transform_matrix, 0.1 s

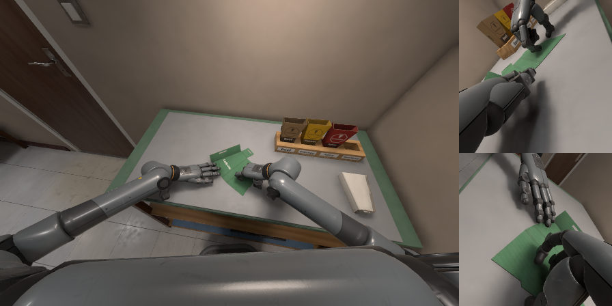R 410 -100 9, 3 3 -100, 58 82 4, 29, tips 17 15 108, 27 77 109, 6 44 75, -13 40 66. L 435 120 -21, 9 -17 -98, -35 92 -19, 28, tips 58 -103 74, 33 -143 96, 6 -153 101, -22 -144 97. Base. Camera 119 -4 632, 59 -2 -81, -4 -100 0
right matrix: -0.817 0.575 0.031 0.410 0.576 0.817 0.030 -0.100 -0.008 0.042 -0.999 0.009; gripper: 0.029; thumb: 0.017 0.015 0.108; index: 0.027 0.077 0.109; middle: 0.006 0.044 0.075; ring: -0.013 0.040 0.066
left matrix: -0.932 -0.351 0.086 0.435 -0.361 0.916 -0.173 0.120 -0.018 -0.193 -0.981 -0.021; gripper: 0.028; thumb: 0.058 -0.103 0.074; index: 0.033 -0.143 0.096; middle: 0.006 -0.153 0.101; ring: -0.022 -0.144 0.097
base: 0.000 0.000 0.000

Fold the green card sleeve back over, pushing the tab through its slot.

right matrix: -0.816 0.577 0.028 0.416 0.578 0.816 0.032 -0.092 -0.005 0.042 -0.999 0.003; gripper: 0.028; thumb: 0.018 0.016 0.108
left matrix: -0.934 -0.352 0.058 0.434 -0.357 0.924 -0.138 0.123 -0.005 -0.150 -0.989 -0.029; gripper: 0.014; middle: 0.006 -0.139 0.114
